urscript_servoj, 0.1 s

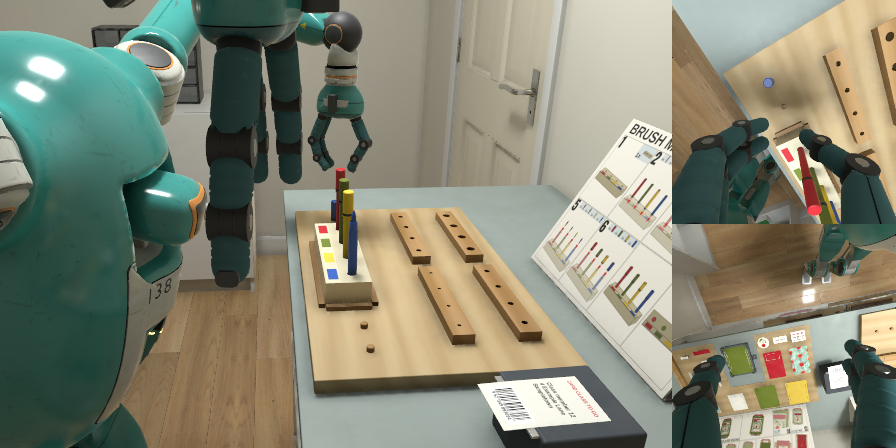R joints 131 104 -74 114 125 -115 -44, 321 -354 373, 0 0 -100, 0 100 0, 126, tips 0 -75 146, 12 74 147, -12 74 147. L joints 82 117 -69 120 -73 78 1, 343 449 161, 0 -1 -100, 93 -38 0, 33, tips 0 25 145, 12 -25 147, -12 -24 147. Torso joints 450. Base. Camera 378 -688 493, -3 93 -37, 100 4 1
servoj([2.2794, 1.8105, -1.2908, 1.9833, 2.1823, -2.0037, -0.7619]) # right
rq_move(0) # right
set_thumb([0.000, -0.075, 0.146]) # right
set_index([0.012, 0.074, 0.147]) # right
set_middle([-0.012, 0.074, 0.147]) # right
servoj([1.4260, 2.0368, -1.2101, 2.0895, -1.2655, 1.3697, 0.0204]) # left
rq_move(189) # left
set_thumb([0.000, 0.025, 0.145]) # left
set_index([0.012, -0.025, 0.147]) # left
set_middle([-0.012, -0.024, 0.147]) # left
set_torso([0.450])
set_base([0.000, 0.000, 0.0000])

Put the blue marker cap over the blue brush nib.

servoj([1.3627, 2.0698, -1.2726, 2.0315, -1.2808, 1.2791, -0.0983]) # left
rq_move(188) # left
set_thumb([0.000, 0.026, 0.145]) # left
set_middle([-0.012, -0.025, 0.147]) # left
